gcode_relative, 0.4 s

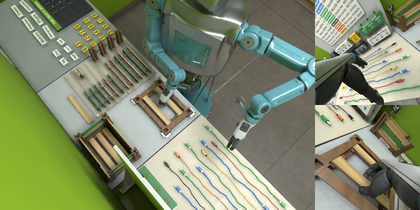R 324 -9 23, -20 6 -98, 92 -33 -20, 25, tips 15 25 125, 24 65 125, 6 65 125. L 407 389 219, 0 0 -100, -100 0 0, 96, tips 15 12 123, 21 -106 124, 4 -106 125. Base. Camera 901 242 1476, -33 -18 -92, -49 87 0

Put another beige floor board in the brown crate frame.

T1 G91 G1 X-0.8 Y1.0 Z-0.6 A0.0 B0.0 C0.0 S31.1
T1 M100 (thumb) -1.6 -18.4 3.8
T1 M100 (index) 1.2 10.7 2.1
T1 M100 (middle) 0.3 10.6 2.8
